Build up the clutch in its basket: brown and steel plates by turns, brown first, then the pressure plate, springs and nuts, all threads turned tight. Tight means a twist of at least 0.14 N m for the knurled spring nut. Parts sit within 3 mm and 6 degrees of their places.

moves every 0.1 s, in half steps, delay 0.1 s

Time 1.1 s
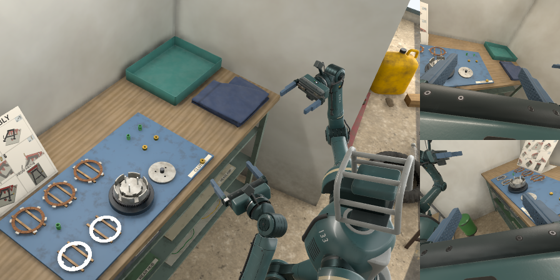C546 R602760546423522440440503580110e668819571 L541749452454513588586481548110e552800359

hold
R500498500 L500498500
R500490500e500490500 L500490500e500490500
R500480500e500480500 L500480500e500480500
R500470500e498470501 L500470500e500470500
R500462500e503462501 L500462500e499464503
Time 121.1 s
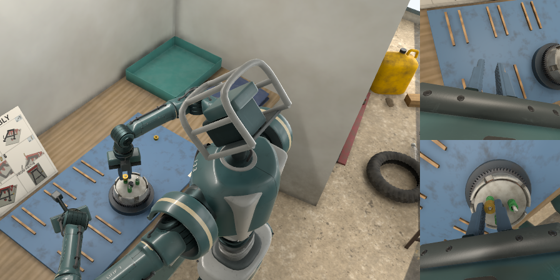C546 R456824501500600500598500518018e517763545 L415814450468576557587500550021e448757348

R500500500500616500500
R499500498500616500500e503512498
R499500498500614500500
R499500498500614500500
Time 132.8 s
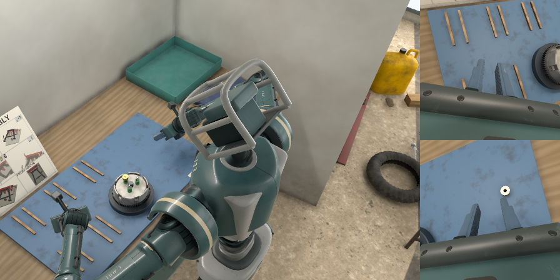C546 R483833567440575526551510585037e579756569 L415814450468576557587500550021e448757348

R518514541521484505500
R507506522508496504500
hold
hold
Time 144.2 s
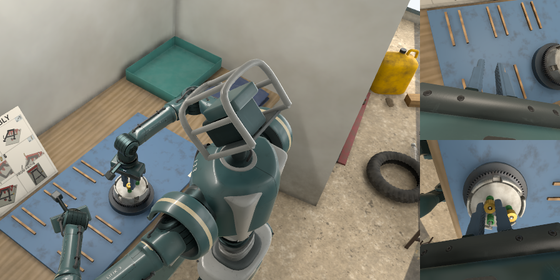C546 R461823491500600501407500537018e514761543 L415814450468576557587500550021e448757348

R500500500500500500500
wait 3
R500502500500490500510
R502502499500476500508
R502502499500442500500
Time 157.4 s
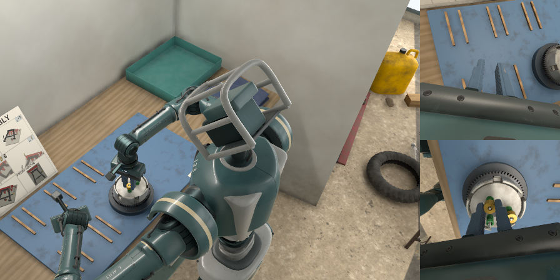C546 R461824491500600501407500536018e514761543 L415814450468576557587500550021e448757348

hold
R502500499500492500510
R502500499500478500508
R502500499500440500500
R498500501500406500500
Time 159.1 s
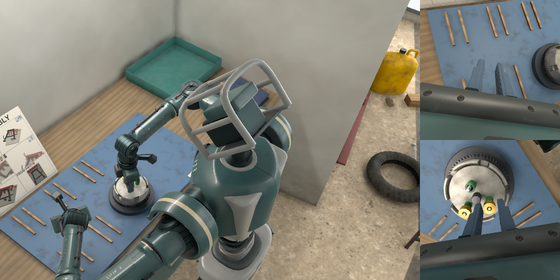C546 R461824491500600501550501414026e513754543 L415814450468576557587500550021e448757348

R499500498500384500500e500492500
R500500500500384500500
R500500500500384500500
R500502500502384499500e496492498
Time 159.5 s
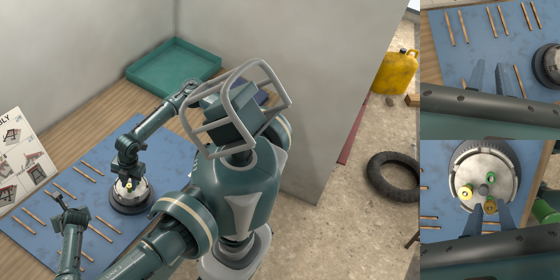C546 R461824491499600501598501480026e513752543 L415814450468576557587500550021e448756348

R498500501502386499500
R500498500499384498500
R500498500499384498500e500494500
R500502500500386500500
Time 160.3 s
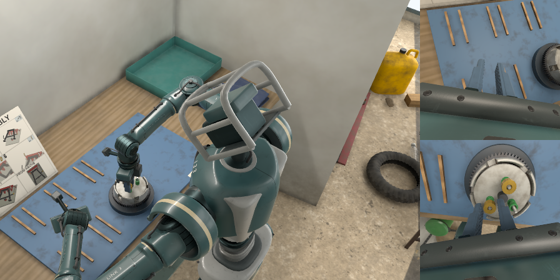C546 R462824491500600501511499599026e512750543 L415814450468576557587500550021e448758348

R500502500500432500500
R499500498500472500500
hold
hold
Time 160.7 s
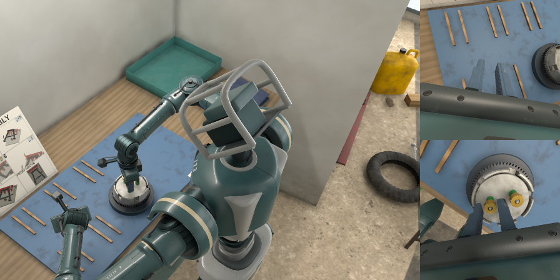C546 R461824491500600501460499592026e512749543 L415814450468576557587500550021e448757348

R500500500500508500483
R500500500500522500500
R500500500500558500500
R500500500500594500500e500498500
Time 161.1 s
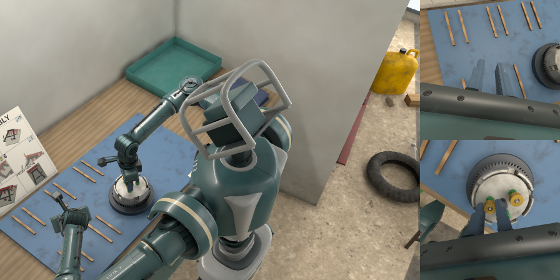C546 R461824491500600501466499594019e512749543 L415814450468576557587500550021e448757348

R500500500501612502500
R500500500501616502500
R500500500499614503500
R500500500499616503500
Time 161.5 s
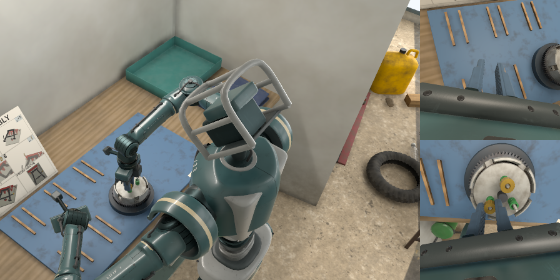C546 R461824491500600501538499592019e512750543 L415814450468576557587500550021e448757348

R500500500501616502500e500500500
R500500500500616500500
R500500500500616500500
R500500500501616502500
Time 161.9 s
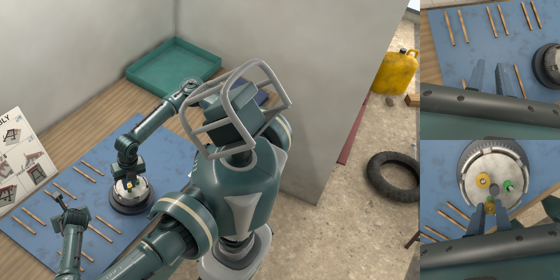C546 R461824491500600501590500544018e512751543 L415814450468576557587500550021e448757348

R500500500501616502500e500504500
R500500500499616503500
R500500500499616503500
R500500500501616502500
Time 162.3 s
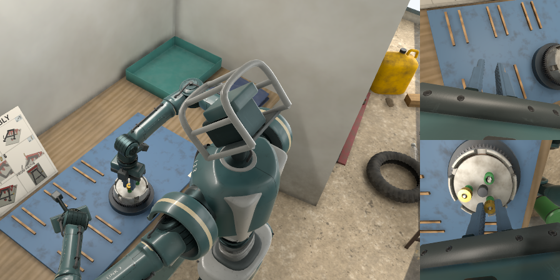C546 R461824491500600501588500453018e513753543 L415814450468576557587500550021e448757348

R500500500501614502500e503506501
R500500500501616502500
R500500500501616502500
R500500500501616502500e500506500
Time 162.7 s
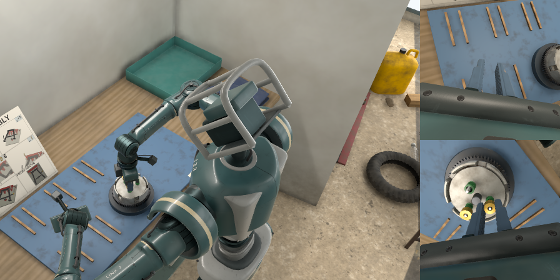C546 R461824491500600501524501403018e513755543 L415814450468576557587500550021e448756348

R500500500501616502500
R500500500501614502500
R500500500500616500500
R500500500500616500500e503508501
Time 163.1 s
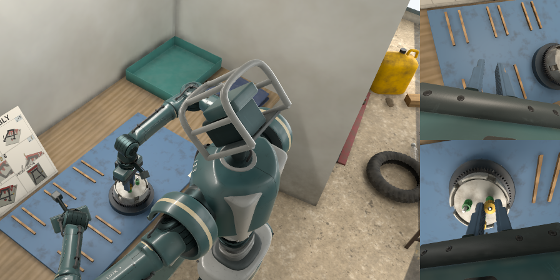C546 R461824491500600501444501417018e513757543 L415814450468576557587500550021e448757348

R500500500501614502500
R500500500501616502500
R500500500501616502500e503510501
R502500499501608502500
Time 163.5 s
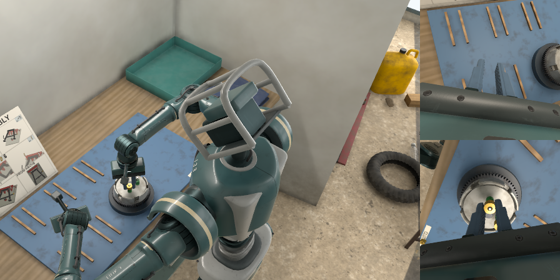C546 R461824491500600501401500486018e514759543 L415814450468576557587500550021e448757348

R502500499501568502500
R502500499500526500500
hold
hold
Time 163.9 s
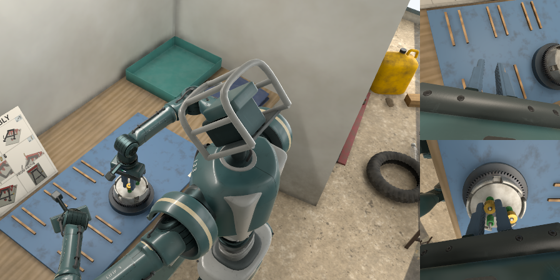C546 R461824491500600501407500536018e514761543 L415814450468576557587500550021e448757348

R502500499500492500510
R502500499500478500508
R500500500500444500500
R498500501500410500500
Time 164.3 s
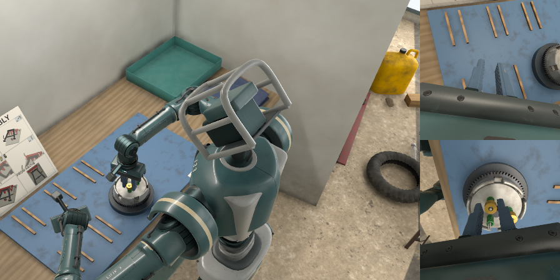C546 R461824491500600501405500530026e514761543 L415814450468576557587500550021e448757348

R498500501499394498500e496482501
R500500500499390498500
R500500500499390498500
R500500500500390500500
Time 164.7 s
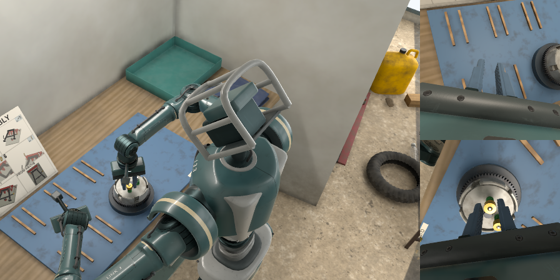C546 R461824491500600501404501471026e514758543 L415814450468576557587500550021e448757348

R500500500500388500500e498486501
R500500500499390498500
R500500500499390498500
R500500500500390500500e497488499
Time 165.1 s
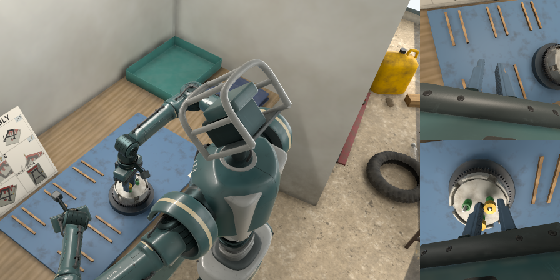C546 R461824491500600501464501407026e513756543 L415814450468576557587500550021e448757348

R500500500500388500500
R500500500500388500500
R500500500499390498500
R500500500502390499500e496486498
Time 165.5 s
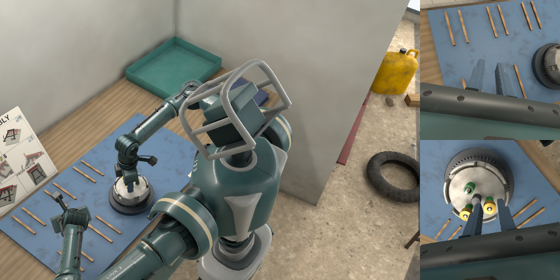C546 R461824491500600501542501409026e513754543 L415814450468576557587500550021e448757348

R500500500502390499500
R500498500500390500500
R500500500499390498500
R498500501499390498500e500492500
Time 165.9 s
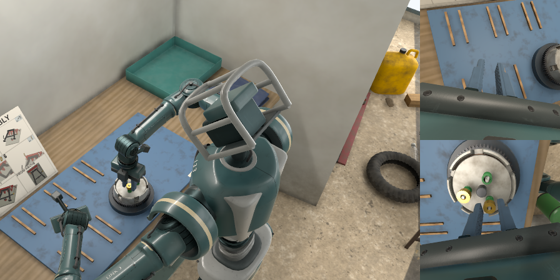C546 R461824491500600501594501467026e513753543 L415814450468576557587500550021e448757348

R500500500500390500500
R500500500500390500500
R500500500500390500500e496490498
R500500500500390500500
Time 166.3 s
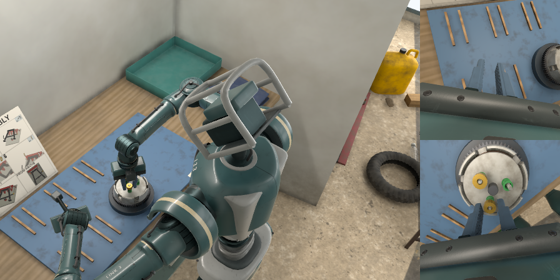C546 R461824491500600501589500545026e513752543 L415814450468576557587500550021e448756348

R500500500502390499500
R500500500501398497500
R500500500499434498500
hold
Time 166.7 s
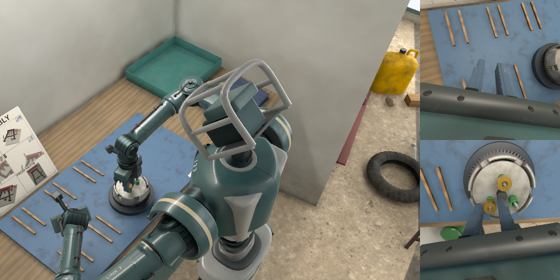C546 R461824491500600501532499595026e512750543 L415814450468576557587500550021e448757348

R500500500500496500500
hold
R500500500500502500483
R500500500500508500500
R500500500500520500500
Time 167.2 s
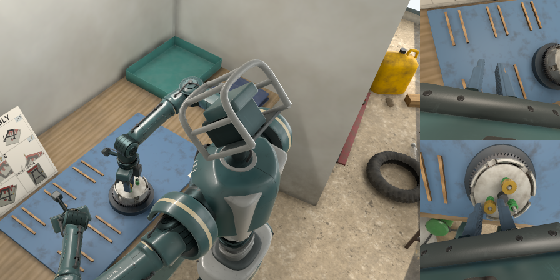C546 R461824491500600501522499598026e512750543 L415814450468576557587500550021e448757348

R500500500501552502500e500496500
R500500500501582502500
R500500500501596502500
R500500500500598500500e500502500
